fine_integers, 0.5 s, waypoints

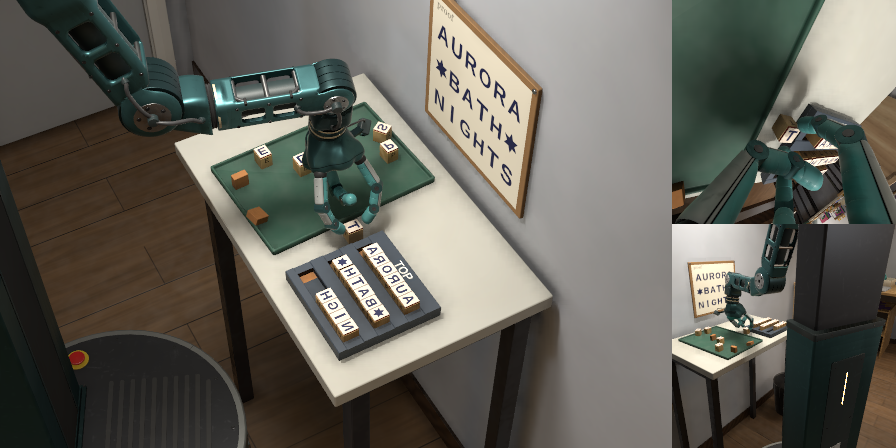R 478 5 33, 18 -45 -87, 33 -81 49, 39, tips 0 30 107, 24 14 152, -24 14 153. Base. Camera 391 -1190 1357, 4 67 -74, 100 -8 -2
47802,468,3338,25897,5070,1300,3943,0,2963,10652,2354,1359,15237,-2358,1362,15271,0,0,0

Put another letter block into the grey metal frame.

47802,449,2446,25907,5093,1328,3925,0,2962,10692,2326,1365,15273,-2375,1352,15266,-4,-2,4
